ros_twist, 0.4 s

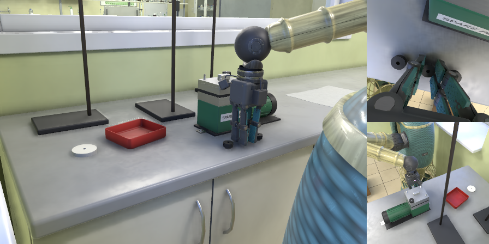R 570 -271 25, 0 1 -100, -1 -100 -1, 21. Camera 33 302 320, 77 -54 -32, -57 -82 2

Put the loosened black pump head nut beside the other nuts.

twist: {linear: {x: 0.000, y: 0.000, z: -0.005}, angular: {x: 0.00, y: 0.00, z: 0.00}}
gripper: {position: 0.000}
